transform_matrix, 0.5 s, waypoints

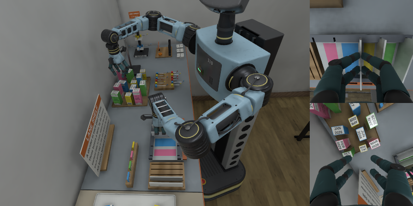R 479 -335 1056, 0 0 -100, -68 73 0, 41, tips 19 -29 131, 19 29 131, -19 29 131, -19 -29 131. L 369 18 866, 1 3 -100, -37 -93 -3, 0, tips 19 5 130, 19 -9 130, -19 -8 130, -19 6 130. Base. Camera 490 596 1656, -14 -70 -70, -95 30 -12
right matrix: -0.734 -0.679 0.001 0.479 -0.679 0.734 0.000 -0.335 -0.001 -0.001 -1.000 1.056; gripper: 0.041; thumb: 0.019 -0.029 0.131; index: 0.019 0.029 0.131; middle: -0.019 0.029 0.131; ring: -0.019 -0.029 0.131
left matrix: 0.927 -0.374 0.010 0.369 -0.374 -0.927 0.025 0.018 0.000 -0.027 -1.000 0.866; gripper: 0.000; thumb: 0.019 0.005 0.130; index: 0.019 -0.009 0.130; middle: -0.019 -0.008 0.130; ring: -0.019 0.006 0.130
base: 0.000 0.000 0.000

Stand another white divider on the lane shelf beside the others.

right matrix: -0.734 -0.679 0.001 0.480 -0.679 0.734 0.000 -0.335 -0.001 -0.001 -1.000 1.056; gripper: 0.042; index: 0.019 0.029 0.132; middle: -0.019 0.029 0.132; ring: -0.019 -0.029 0.132
left matrix: 0.928 -0.373 0.009 0.371 -0.373 -0.928 0.024 0.022 0.000 -0.026 -1.000 0.889; gripper: 0.007; thumb: 0.019 0.010 0.130; index: 0.019 -0.013 0.131; middle: -0.019 -0.012 0.131; ring: -0.019 0.011 0.130
